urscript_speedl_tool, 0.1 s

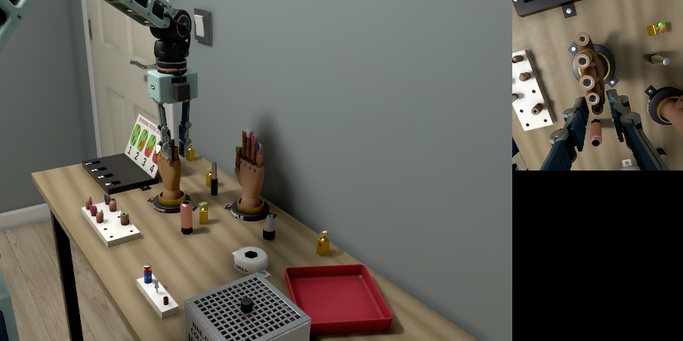R -174 416 1065, 0 100 1, 81 -1 58, 29. Base. Camera 575, 1 40 92, 100 -3 0

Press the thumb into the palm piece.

speedl(in_tool([0.000, 0.000, 0.000, 0.00, 0.00, 0.00]), a=5)
rq_move(201)
set_base([0.000, 0.000, 0.00])
